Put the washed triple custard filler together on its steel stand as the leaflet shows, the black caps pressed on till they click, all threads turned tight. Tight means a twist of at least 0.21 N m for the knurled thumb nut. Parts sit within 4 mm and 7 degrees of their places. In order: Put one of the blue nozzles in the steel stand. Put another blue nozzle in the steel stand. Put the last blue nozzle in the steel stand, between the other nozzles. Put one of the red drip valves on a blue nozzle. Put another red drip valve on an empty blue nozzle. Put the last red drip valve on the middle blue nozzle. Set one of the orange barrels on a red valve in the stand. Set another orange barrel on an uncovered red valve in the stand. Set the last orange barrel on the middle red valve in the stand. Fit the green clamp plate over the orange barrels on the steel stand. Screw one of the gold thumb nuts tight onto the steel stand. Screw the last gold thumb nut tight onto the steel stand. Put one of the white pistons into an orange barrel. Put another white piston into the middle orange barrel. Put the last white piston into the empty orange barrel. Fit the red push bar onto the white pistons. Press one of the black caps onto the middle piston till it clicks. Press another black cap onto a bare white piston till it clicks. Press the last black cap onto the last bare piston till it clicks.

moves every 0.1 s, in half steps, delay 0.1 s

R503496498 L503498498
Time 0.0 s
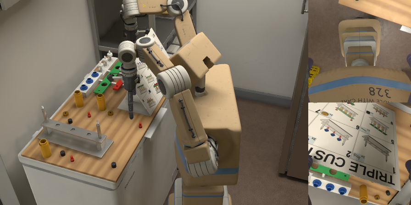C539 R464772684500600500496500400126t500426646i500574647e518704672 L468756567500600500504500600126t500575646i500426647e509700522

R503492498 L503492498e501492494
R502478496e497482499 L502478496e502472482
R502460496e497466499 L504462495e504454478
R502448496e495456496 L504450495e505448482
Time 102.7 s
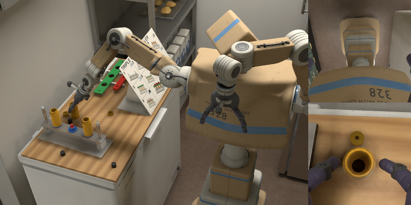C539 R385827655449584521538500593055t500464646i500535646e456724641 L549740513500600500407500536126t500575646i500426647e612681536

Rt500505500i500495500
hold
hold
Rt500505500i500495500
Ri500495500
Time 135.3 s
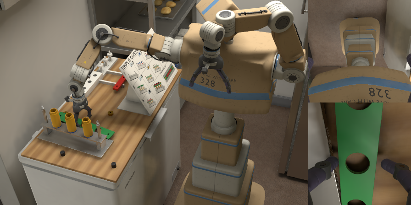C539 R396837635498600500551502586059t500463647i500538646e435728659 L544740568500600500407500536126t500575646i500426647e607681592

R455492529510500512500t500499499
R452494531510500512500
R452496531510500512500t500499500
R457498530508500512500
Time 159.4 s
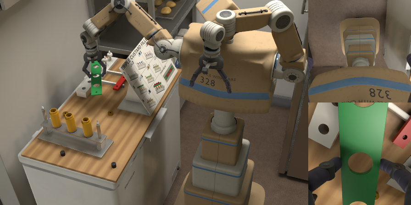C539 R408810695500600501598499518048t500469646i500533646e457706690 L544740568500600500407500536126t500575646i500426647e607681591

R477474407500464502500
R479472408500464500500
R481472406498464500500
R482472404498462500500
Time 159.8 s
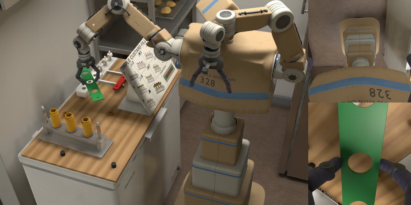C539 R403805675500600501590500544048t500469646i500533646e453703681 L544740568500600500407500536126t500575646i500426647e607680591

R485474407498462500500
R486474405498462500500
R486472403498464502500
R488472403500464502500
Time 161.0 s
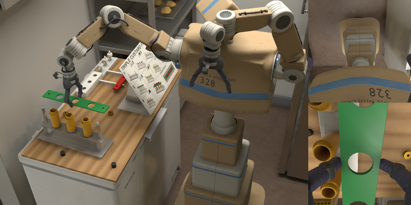C539 R396793623500600501542499591048t500469646i500533646e449701647 L544740568500600500407500536126t500575646i500426647e607680592

hold
R504496501498500502500
hold
hold
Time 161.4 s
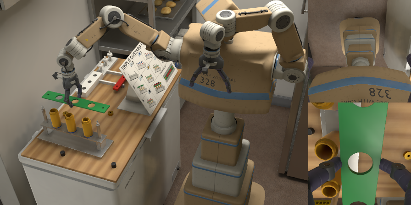C539 R396793623500600500541500591048t500469646i500533646e449700648 L544740568500600500407500536126t500575646i500426647e607680592

hold
R502496502
R499496496
R492496480
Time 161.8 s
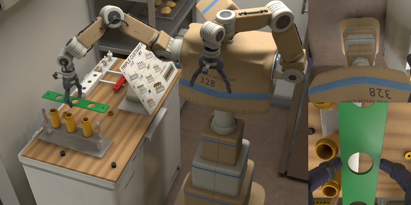C539 R396793623500600500541500591048t500469646i500533646e449701647 L544740568500600500407500536126t500575646i500426647e607680592

R487498466
R485500458
R483502455500502502500
R482502459
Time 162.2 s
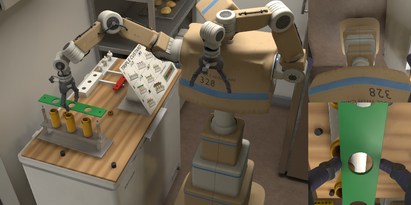C539 R392794614500600500542500591048t500469646i500533646e447705640 L544740568500600500407500536126t500575646i500426647e607680592

R488506471
R496510483
R499508494
hold
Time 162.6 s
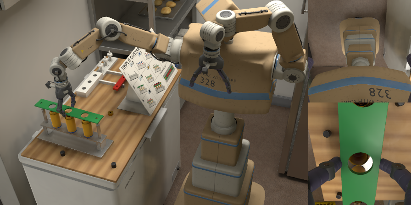C539 R390796610499600500542500591048t500469646i500533646e445709636 L544740568500600500407500536126t500575646i500426647e607680592

R504498501
hold
hold
hold
hold
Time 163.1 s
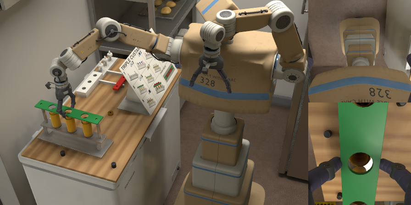C539 R390797610499600500542500591048t500469646i500533646e445709636 L544740568500600500407500536126t500575646i500426647e607680592

R505494503
hold
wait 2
R502498498
R502500498
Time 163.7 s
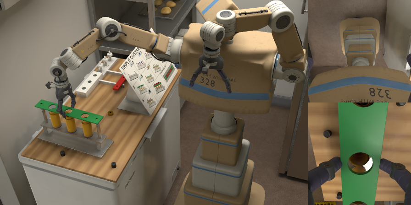C539 R390797610499600500542500591048t500469646i500533646e445709636 L544740568500600500407500536126t500575646i500426647e607680592

R504500499
hold
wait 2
R503498503
R503502503
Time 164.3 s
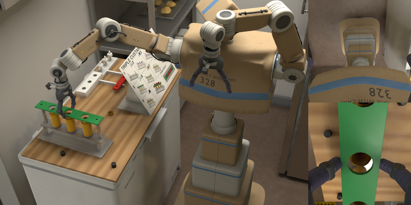C539 R390797609499600500542500591048t500469646i500533646e445709636 L544740568500600500407500536126t500575646i500426647e607680592

R503504503
R503502503
R504500501
hold
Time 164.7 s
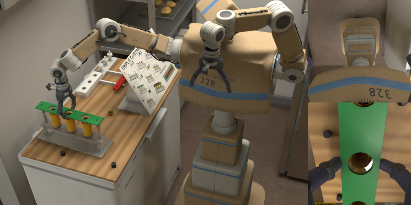C539 R390799610499600500542500591048t500469646i500533646e445710636 L544740568500600500407500536126t500575646i500426647e607680592

hold
hold
R503500503
R503504503
R503508503
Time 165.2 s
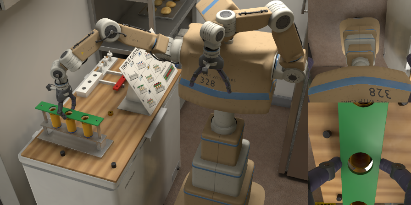C539 R390800609499600500542500591048t500469646i500533646e444710636 L544740568500600500407500536126t500575646i500426647e607680592

R504506501
R504502501
hold
hold
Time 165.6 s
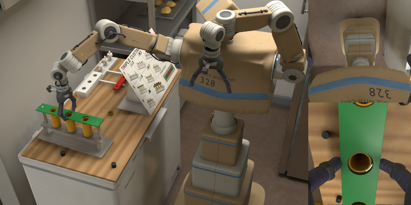C539 R390801609499600500542500591048t500469646i500533646e444711636 L544740568500600500407500536126t500575646i500426647e607680592

hold
R503500503
R503504503
R503508503
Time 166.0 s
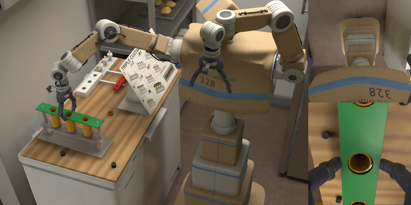C539 R390802610499600500542500591048t500469646i500533646e444711636 L544740568500600500407500536126t500575646i500426647e607680592

R504506501
R504502501
hold
R503496503
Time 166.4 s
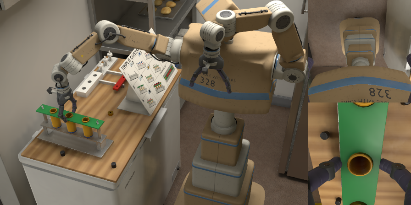C539 R390803610499600500542500591049t500468646i500533647e443712636 L544740568500600500407500536126t500575646i500426647e607680592

hold
Rt500517496i500474493
Rt500506499i500491499
Rt500499500i500501500
Rt500497500i500503500
Rt500495500i500505500
Rt500493500i500506500
Ri500504500
Rt500497500i500502500
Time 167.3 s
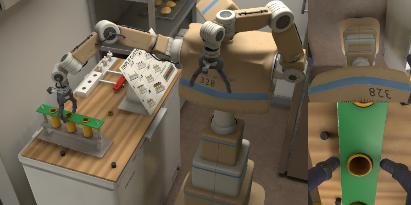C539 R390804610499600500542500591061t500462646i500539647e443712636 L544740568500600500407500536126t500575646i500426647e607680592

hold
hold
R504480501t500501500i500499500
R503462503
R504450509
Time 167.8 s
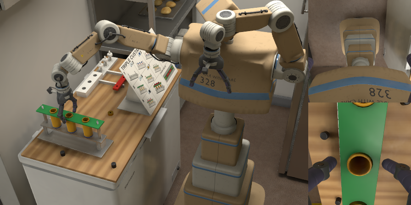C539 R390801610499600500542500591063t500460646i500539647e444710636 L544740568500600500407500536126t500575646i500426647e607680592

R504448521
R506458550500498500500
R506470577
R508482598
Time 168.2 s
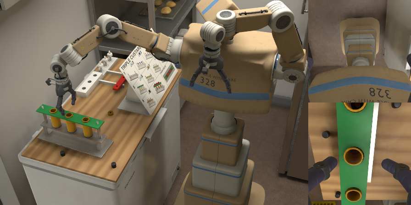C539 R390793616499600500541501591062t500461646i500539647e447704642 L544740568500600500407500536126t500575646i500426647e607680592

R508488604
R508492604
R506492597502498500500
R506494577
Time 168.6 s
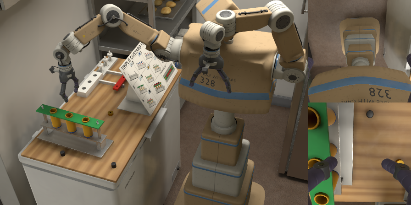C539 R391791638499600499541501591062t500461646i500539647e449700655 L544740568500600500407500536126t500575646i500426647e607680591

R507494553
R504496528
hold
hold
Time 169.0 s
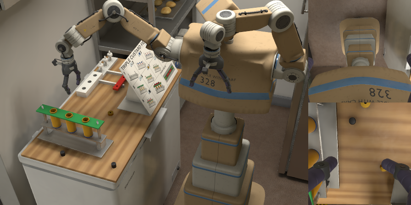C539 R391791647499600500541501591062t500461646i500539647e450699659 L544740568500600500407500536126t500575646i500426647e607680591

R504496501
hold
B504500500
B510500500
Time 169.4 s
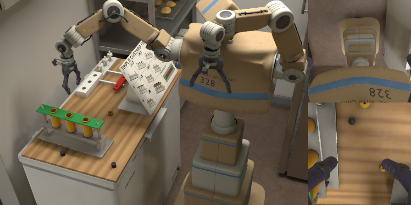C539 R391791647499600500541500591062t500461646i500539647e450699658 L544740568500600500407500536126t500575646i500426647e607680591

B518500500
B525500500
B532499500
B538499500
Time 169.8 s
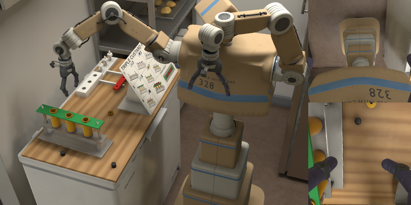C539 R388791639499600500541500591062t500461646i500539647e446699649 L541740560500600500407500536126t500575646i500426647e603681582

B543500500
B547500500
B548500500
B549500500
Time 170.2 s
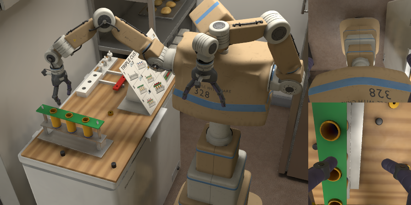C539 R381791622499600500541500591062t500461646i500539647e439699631 L534740543500600500407500536126t500575646i500426647e596681564

B547499500
B546499500
B543500500
B539500500
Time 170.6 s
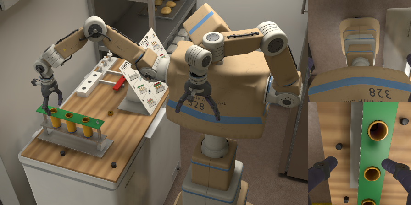C539 R374791604499600500541500591062t500461646i500539647e432699614 L527740525500600500407500536126t500575646i500426647e589680547

B533500500
B527500500
B519500500
B511499500
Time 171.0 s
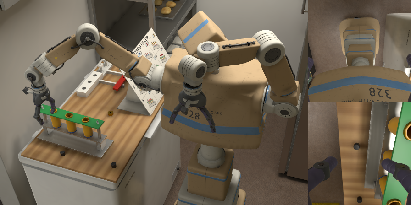C539 R369791592499600500541500591062t500461646i500539647e428699603 L522740513500600500407500536126t500575646i500426647e585680536

hold
hold
hold
hold
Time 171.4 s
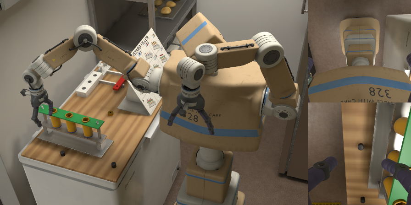C539 R369791591499600500541501591062t500461646i500539647e427699602 L521740512500600500407500536126t500575646i500426647e584680535

hold
hold
hold
hold
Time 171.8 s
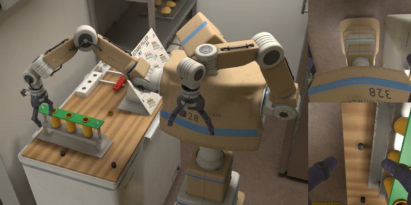C539 R369791591499600500541500591062t500461646i500539647e427699602 L521740511500600500407500536126t500575646i500426647e584680535

hold
hold
R504498519
R505500544
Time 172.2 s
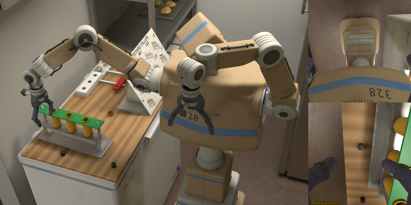C539 R369791591499600500541500591062t500461646i500539647e427699603 L521740511500600500407500536126t500575646i500426647e584680535

R506504575
R506506595500498500500
R508506608
R506504614500498500500
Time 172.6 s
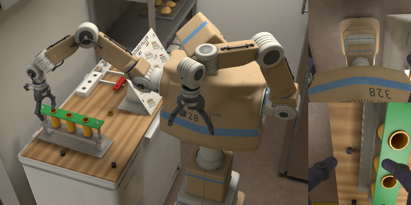C539 R369792607499600500540501592062t500461646i500539647e428700612 L521740512500600500407500536126t500575646i500426647e584680535

R507506612
R507508612502498500500
R507514610
R507524608
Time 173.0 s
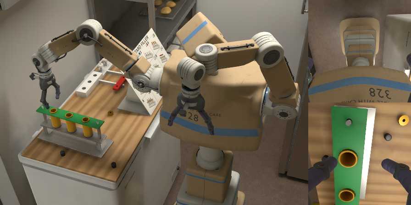C539 R370794630499600499539501592062t500461646i500539647e428703621 L521740512500600500407500536126t500575646i500426647e584680535

R507542602502498500500
R507556591
R504574575
R504588558500500500500
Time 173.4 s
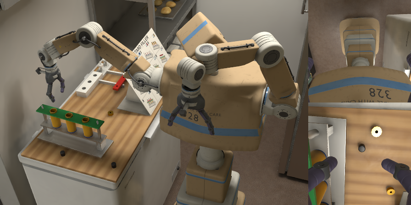C539 R371805651500600499538501593062t500461646i500539647e425714629 L521740512500600500407500536126t500575646i500426647e584680535

R504598540
R505596526
R503578513
R501554504
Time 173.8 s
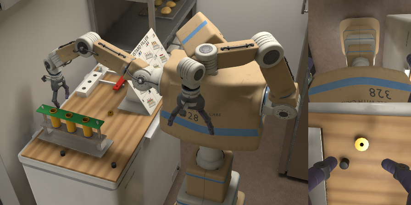C539 R371825659501600499538501593062t500461646i500539647e421730634 L521740512500600500407500536126t500575646i500426647e584680535

R502524500
hold
R504498499502500500500
hold
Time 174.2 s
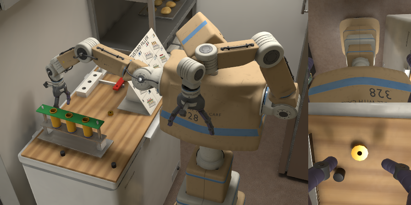C539 R371830659500600500538500593062t500461646i500539647e421732634 L521740511500600500407500536126t500575646i500426647e584680535

hold
hold
hold
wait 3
R504506499t500505500i500495500
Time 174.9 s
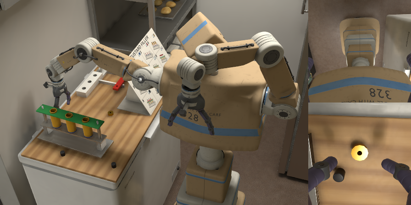C539 R371830659500600500538500593062t500461646i500539647e421732633 L521740512500600500407500536126t500575646i500426647e584680535

R504518501
R502530500t500505500i500495500
R502534500t500505500i500495500
R504532501t500505500i500495500
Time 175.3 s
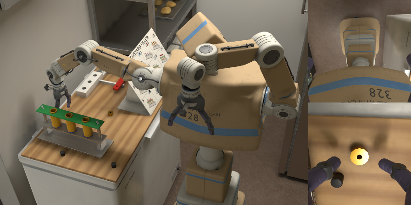C539 R371836659500600500538500593051t500466646i500534647e420737633 L521740512500600500407500536126t500575646i500426647e584680535

R504524501t500503499i500495499
R504510501t500510498i500485497
Rt500504499i500494499
R504496499t500510498i500486497
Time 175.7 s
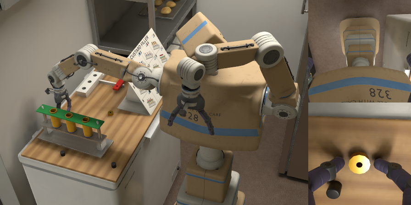C539 R371840659500600500538500593031t500475645i500523645e419740633 L521740512500600500407500536126t500575646i500426647e584680535

Rt500495502i500507502
hold
Rt500493502i500511502
Ri500504500
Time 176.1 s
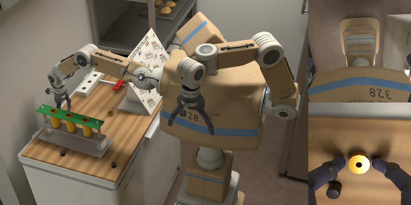C539 R371840659500600500538500593041t500471646i500528647e419740633 L521740512500600500407500536126t500575646i500426647e584680535

R504494499i500501500
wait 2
R504496499
hold
Rt500506500i500495500
hold
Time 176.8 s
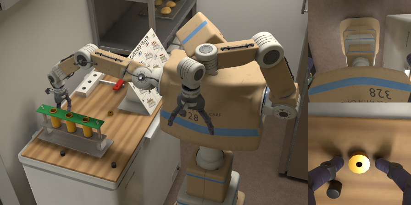C539 R371840659500600500538500593043t500470646i500529647e419740633 L521740512500600500407500536126t500575646i500426647e584680535

Rt500506500i500495500
Rt500506500i500495500
Rt500506500i500495500
Rt500506500i500495500
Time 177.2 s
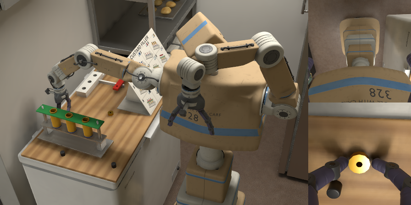C539 R371840659500600500538500593029t500478647i500523647e419740633 L521740512500600500407500536126t500575646i500426647e584680535

Rt500500499i500495500
Rt500508497i500490497
Rt500521491i500472487
Rt500532483i500458474
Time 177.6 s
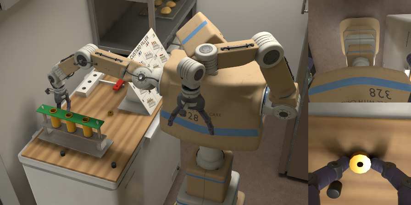C539 R371840659500600500538500593023t500480646i500520647e419740633 L521740512500600500407500536126t500575646i500426647e584680535

Rt500534481i500454470
Ri500454470
hold
hold
R504478499
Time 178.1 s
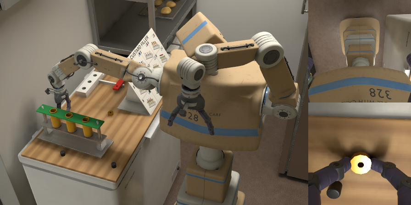C539 R371840659500600500538500593021t500483645i500520646e419740633 L521740512500600500407500536126t500575646i500426647e584680535

R504458499500498502500
R503434495500490502500
R499416487500480500500
R493406476500464500500
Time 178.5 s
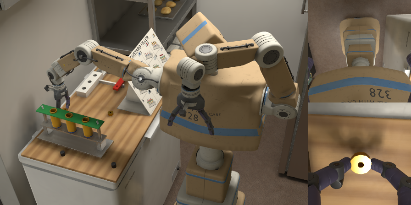C539 R371831658499600500533500594021t500483645i500520646e421730633 L521740512500600500407500536126t500575646i500426647e584680535

R487406465498448500500
R484414452498430498500
R479416444500416498500
R476418440500410500500
